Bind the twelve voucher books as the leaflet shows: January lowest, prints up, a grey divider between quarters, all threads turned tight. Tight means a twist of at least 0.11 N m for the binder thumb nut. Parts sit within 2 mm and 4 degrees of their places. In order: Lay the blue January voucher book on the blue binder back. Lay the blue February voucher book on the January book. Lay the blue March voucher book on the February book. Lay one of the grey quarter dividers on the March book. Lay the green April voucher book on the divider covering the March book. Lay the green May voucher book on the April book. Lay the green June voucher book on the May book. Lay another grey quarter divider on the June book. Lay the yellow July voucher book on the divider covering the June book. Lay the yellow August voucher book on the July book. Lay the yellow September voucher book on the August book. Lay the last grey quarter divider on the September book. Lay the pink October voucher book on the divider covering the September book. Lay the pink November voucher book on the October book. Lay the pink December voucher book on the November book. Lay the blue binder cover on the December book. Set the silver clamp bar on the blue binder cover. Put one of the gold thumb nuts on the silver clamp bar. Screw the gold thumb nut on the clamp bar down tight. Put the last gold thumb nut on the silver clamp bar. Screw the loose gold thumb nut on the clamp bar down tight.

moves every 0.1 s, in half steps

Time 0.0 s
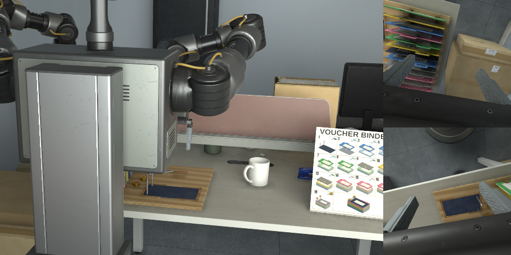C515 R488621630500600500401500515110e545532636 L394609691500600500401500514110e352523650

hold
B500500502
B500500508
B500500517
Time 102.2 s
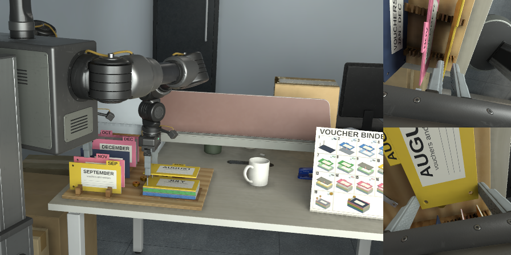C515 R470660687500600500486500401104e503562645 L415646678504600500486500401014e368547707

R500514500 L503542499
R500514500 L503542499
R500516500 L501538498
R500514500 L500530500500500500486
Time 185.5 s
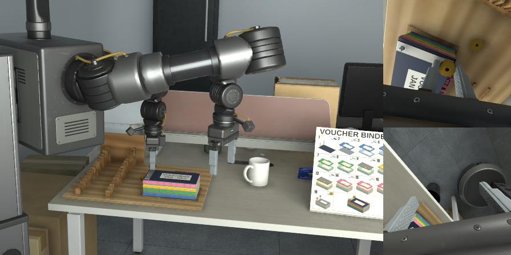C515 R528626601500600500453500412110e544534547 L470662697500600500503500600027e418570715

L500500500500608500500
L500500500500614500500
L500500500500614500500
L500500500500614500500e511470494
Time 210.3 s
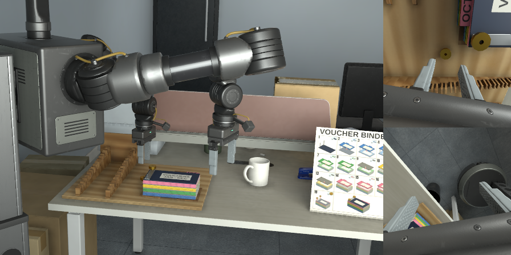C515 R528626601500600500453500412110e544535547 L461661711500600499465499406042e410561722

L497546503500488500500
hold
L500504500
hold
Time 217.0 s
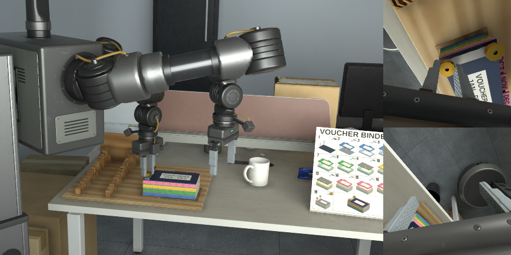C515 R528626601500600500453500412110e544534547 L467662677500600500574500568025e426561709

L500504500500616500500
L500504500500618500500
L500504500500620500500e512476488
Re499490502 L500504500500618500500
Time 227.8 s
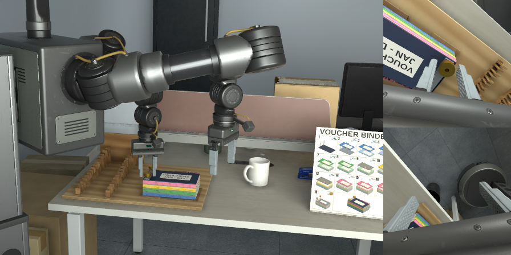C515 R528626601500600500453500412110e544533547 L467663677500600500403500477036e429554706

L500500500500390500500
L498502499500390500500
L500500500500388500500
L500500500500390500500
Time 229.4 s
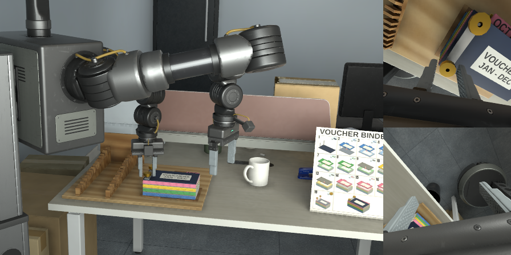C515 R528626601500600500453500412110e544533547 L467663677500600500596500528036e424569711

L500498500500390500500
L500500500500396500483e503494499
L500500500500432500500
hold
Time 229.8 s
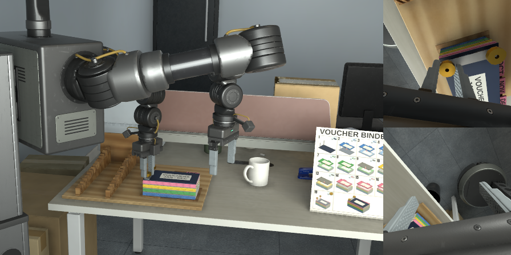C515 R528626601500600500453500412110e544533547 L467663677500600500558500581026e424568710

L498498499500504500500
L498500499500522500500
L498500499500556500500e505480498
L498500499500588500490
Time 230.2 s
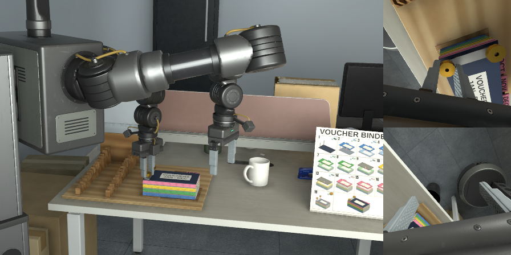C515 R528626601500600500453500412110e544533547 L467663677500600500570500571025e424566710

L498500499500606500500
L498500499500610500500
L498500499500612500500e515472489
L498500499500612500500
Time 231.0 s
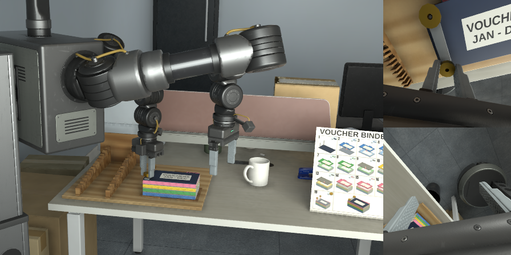C515 R528626601500600500453500412110e544533547 L467663677500600500574500433025e429556707

L498500499500610500500
L498500499500612500500e508484490
L498500499500610500500e501496498
L498498499500610500500e499504502
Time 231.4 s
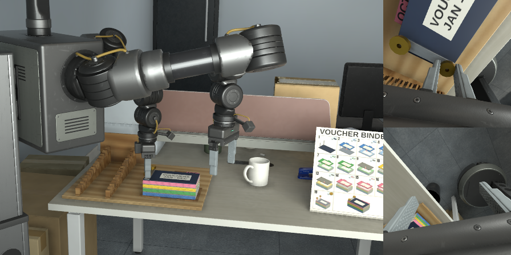C515 R528626601500600500453500412110e544533547 L467663677500600500506500400025e430552705

L498498499500610500500e497504501
L498500499500610500500e500502500
L500498500500608500500e499500502
L500500500500608500500e499502502
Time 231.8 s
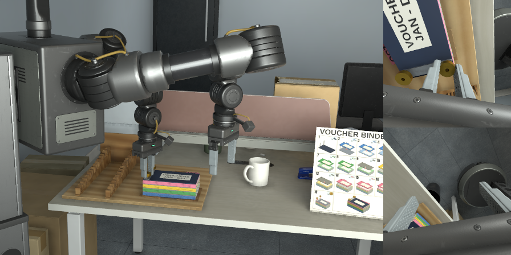C515 R528626601500600500453500412110e544533547 L467663677500600500435500424025e430553705

L501500498500610500500e499502502
L500500500500610500500e500502500
L499500497500610500500
L499500497500610500500
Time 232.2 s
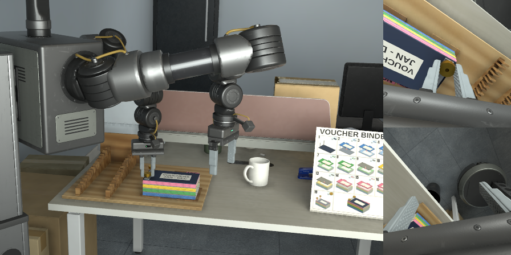C515 R528626601500600500453500412110e544533547 L467663677500600500400500491025e431552705

L499500497500610500500
L498500499500604500500
L498500499500568500500
hold
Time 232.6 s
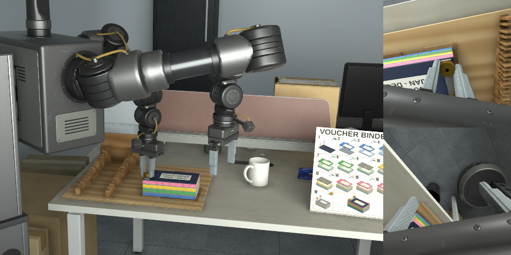C515 R528626601500600500453500412110e544533547 L467663677500600500415500552025e433548702

hold
hold
L501498498500500500511
L501498498500498500500
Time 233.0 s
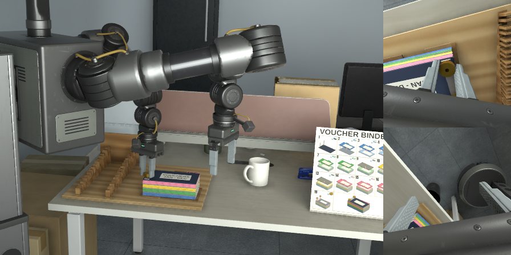C515 R528626601500600500453500412110e544533547 L467663677500600500418500557034e433548702

L500500500500492500500
L500500500500478500500
L500500500500444500500
L500500500500412500500
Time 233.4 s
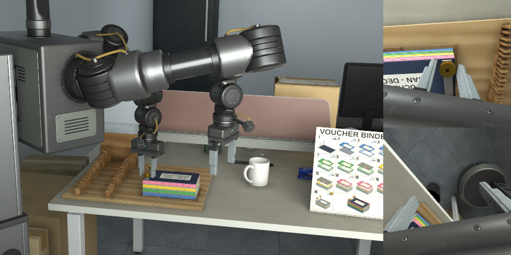C515 R528626601500600500453500412110e544533547 L467663677500600500406500533036e432549703

L499500502500394500500
L499500502500390500500
L498500499500390500500
L500500500500390500500
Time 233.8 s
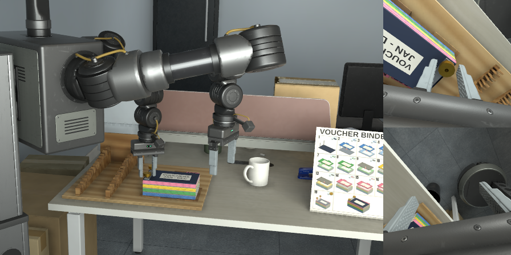C515 R528626601500600500453500412110e544533547 L467663677500600500409500458036e429555706

L500500500500392500500
L500500500500390500500e492522508
L500500500500390500500
L498500499500390500500
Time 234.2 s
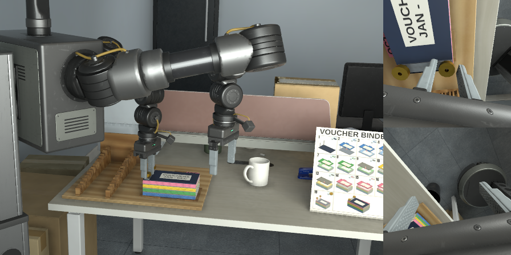C515 R528626601500600500453500412110e544533547 L467663677500600499464499407036e427560708

L498500499500390500500
L499500502502390501500
L500500500502390501500
L500500500500390500500
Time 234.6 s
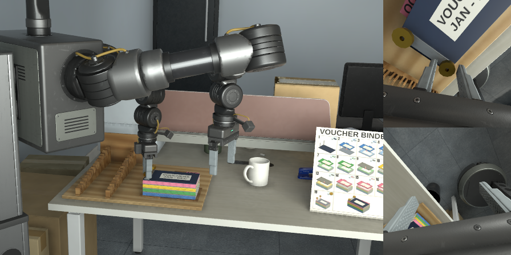C515 R528626601500600500453500412110e544533547 L467663677500600500530500405036e425566710

L500498500500390500500
L500500500500390500500e497516501
L498500499500390500500e505498498
L498500499500390500500
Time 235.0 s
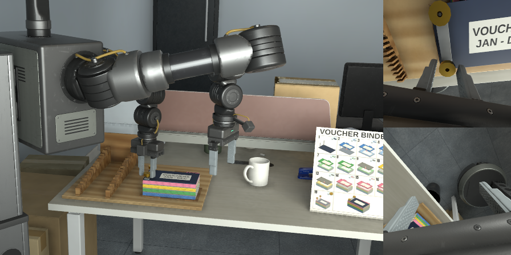C515 R528626601500600500453500412110e544533547 L467663677500600500592500462036e424569711

L500498500500390500500e503494499
L500500500499390502500
L500500500499390502500e506494496
L500500500500388500500e500500500
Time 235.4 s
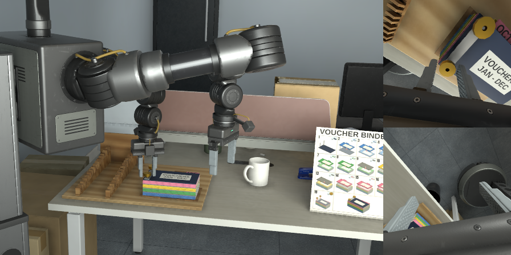C515 R528626601500600500453500412110e544533547 L467663677500600500593501538036e424569710

L500498500500390500500e500500500
L498500499500396500483e503496499
L498500499500432500500
hold
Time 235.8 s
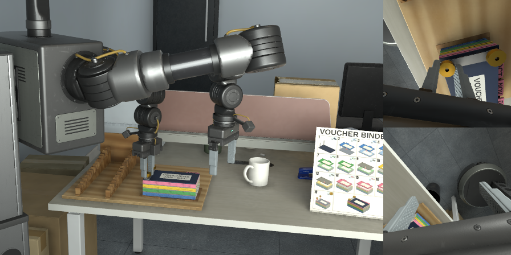C515 R528626601500600500453500412110e544533547 L467663677500600500556500583025e424568710

L499498497500504500500
L498498499500522500500
L498498499500556500500
L498498499500588500490e511476494
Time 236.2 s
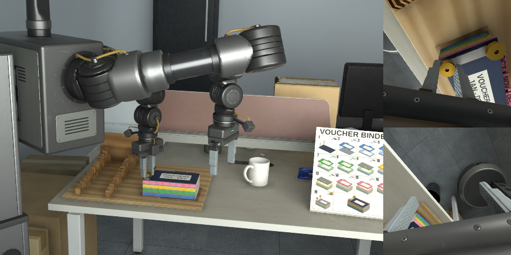C515 R528626601500600500453500412110e544533547 L467663677500600500575500566025e424567710

L499498497500608500500
L499498497500612500500
L499498497500612500500
L499498497500612500500e513470490
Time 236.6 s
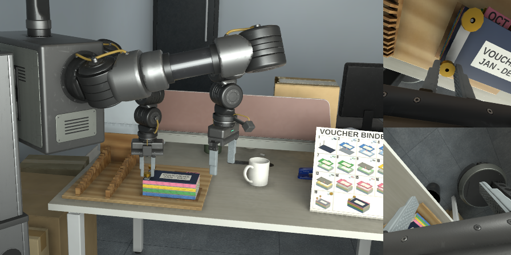C515 R528626601500600500453500412110e544533547 L467663677500600500600500496025e426562709

L499498497500612500500
L499498497500612500500
L499498497500612500500
L498498499500612500500e512472488
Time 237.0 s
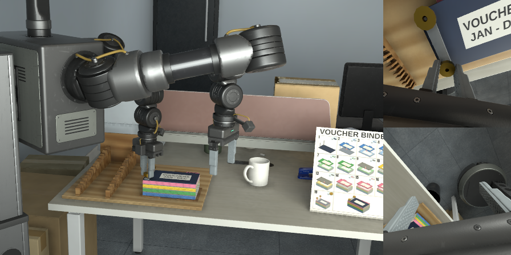C515 R528626601500600500453500412110e544533547 L467663677500600500568500426025e429557707

L498498499498612499500
L498498499500610500500
L499498497500612500500e504490495
L498498499500610500500e500500500
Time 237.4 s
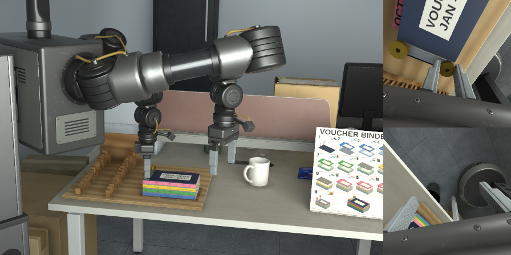C515 R528626601500600500453500412110e544533547 L467663677500600500496500400025e430552705

L498498499500610500500e499498502
L498498499500610500500e501502498
L498498499500612500500e500498500
L498498499500610500500e496506505
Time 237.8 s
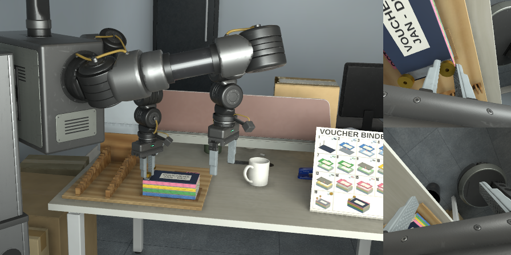C515 R528626601500600500453500412110e544533547 L467663677500600500427500431025e430552705

L498498499500610500500
L498498499500610500500e498502504
L498498499500610500500
L498498499499610502500
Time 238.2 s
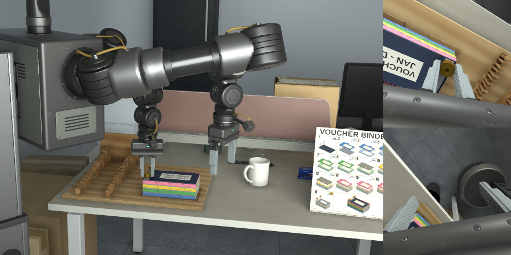C515 R528626601500600500453500412110e545532548 L467663677500600500400500501025e430552705

L498498499500612500500
L498498499500602500500
L498498499499568502500
hold
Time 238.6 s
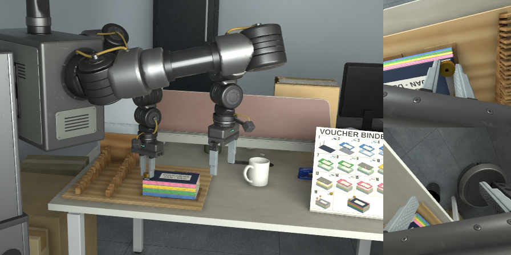C515 R528626601500600500453500412110e545532548 L467663677500600500417500556025e433548702

hold
L498498499500500500500
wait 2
L500498500500500500511
L500498500500498500500
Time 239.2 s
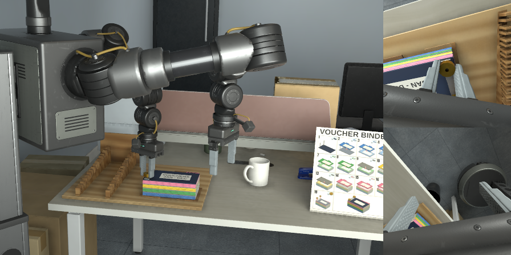C515 R528626601500600500453500412110e545532548 L467663677500600500418500557033e433548702

L500498500500490500500
L500500500500478500500
L500500500500446500500
L500500500500412500500
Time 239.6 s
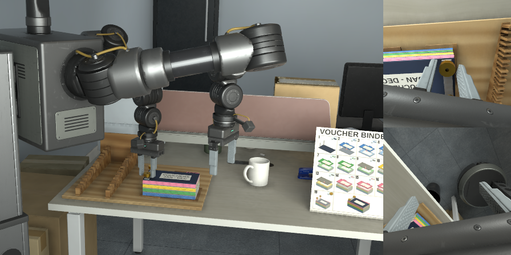C515 R528626601500600500453500412110e545532548 L467663677500600500406500534036e432549703

L500500500500394500500
L498500499500390500500
L498500499500390500500
L500500500500388500500
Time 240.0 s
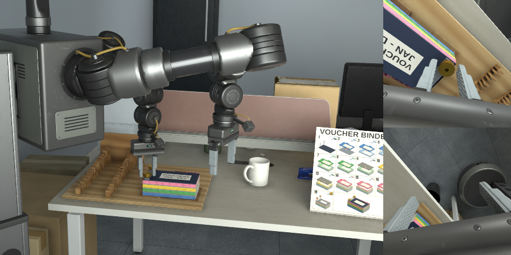C515 R528626601500600500453500412110e545532548 L467663677500600500409500458036e429555706

L500500500500388500500
L499500502500390500500
L498500499500390500500e493522506
L500500500500390500500
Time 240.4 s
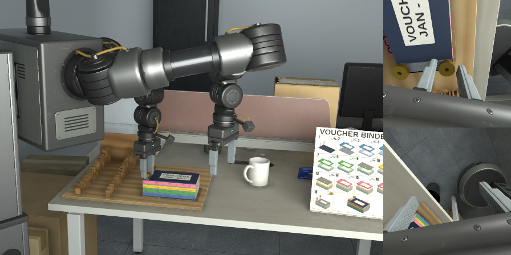C515 R528626601500600500453500412110e545532548 L467663677500600500464500407036e427561709

L500500500500390500500
L500500500500390500500
L500500500500390500500
L500500500499390502500
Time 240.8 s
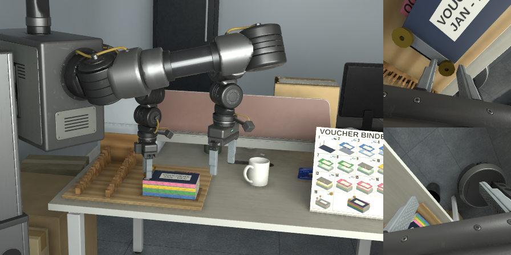C515 R528626601500600500453500412110e545532548 L467663677500600500540500408036e424566710

L498500499499390502500
L498500499502390501500e498510499
L500500500502390501500e503498499
L502500501500390500500e503496499
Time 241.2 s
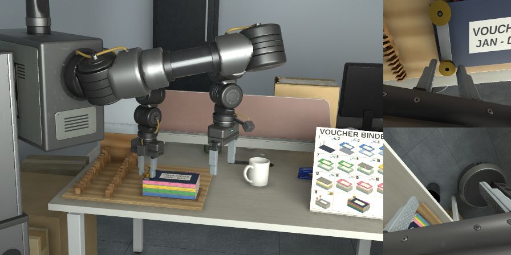C515 R528626601500600500453500412110e545532548 L467663677500600500593500462036e424569710

L500500500500390500500e500496500
L500498500500388500500
L498500499500390500500e503498499
L497500501500390500500
